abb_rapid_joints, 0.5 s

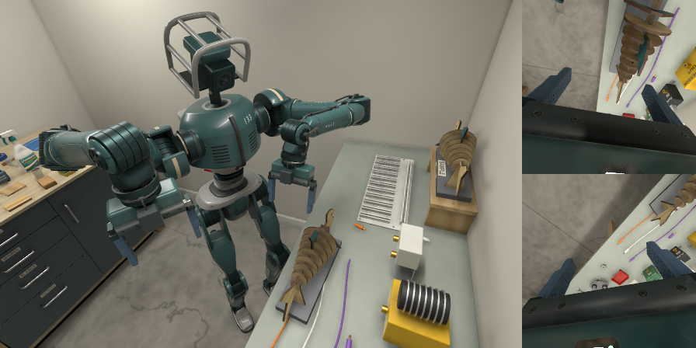R joints 142 45 -126 76 -58 103 -150, 474 -339 433, 0 0 -100, 12 99 0, 110. L joints 98 26 -82 110 96 -85 20, 402 7 281, 10 -24 -97, 91 42 -1, 110. Torso joints 474. Base. Camera 879 -341 811, -71 40 -58, 55 82 -12
T_ROB_R: MoveAbsJ [142.0,45.3,-125.6,76.2,-58.1,103.0,-149.6], vmax, fine, tool0;
T_ROB_R: g_MoveTo 110.0;
T_ROB_L: MoveAbsJ [98.0,26.4,-81.5,109.6,96.4,-84.6,19.6], vmax, fine, tool0;
T_ROB_L: g_MoveTo 110.0;
Set_torso [474.4];
Set_base [0.0,0.0,0.0];

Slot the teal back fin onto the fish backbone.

Stop;
